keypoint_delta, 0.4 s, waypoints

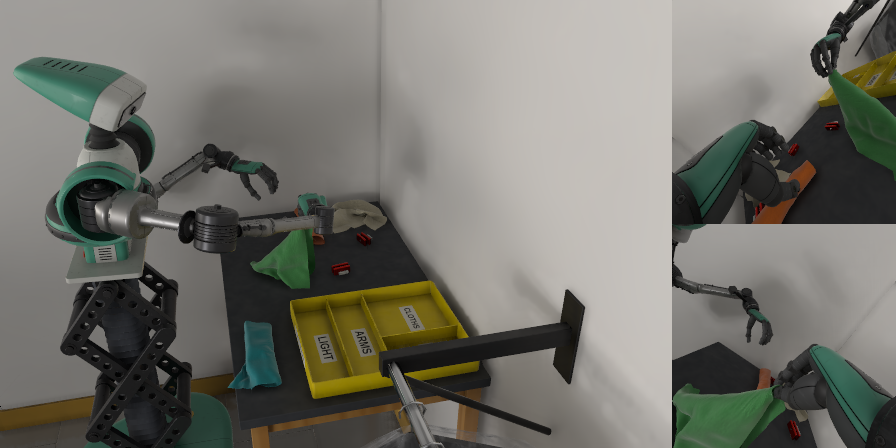R -115 847 1645, -16 79 59, -18 -61 77, 0, tips 15 41 125, 22 54 126, 4 52 126, -13 47 122, -27 49 109. L -257 885 1905, 47 87 -18, -82 50 28, 44, tips 15 -17 124, 21 -76 125, 4 -77 125, -13 -78 122, -27 -79 109. Base. Camera 1069, -1 47 88, 100 3 0

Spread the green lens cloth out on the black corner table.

R501498501501499501501499501t502521492i499488495m500494497r500501500l500500500 L500500500t500500500l500500500 B500500500
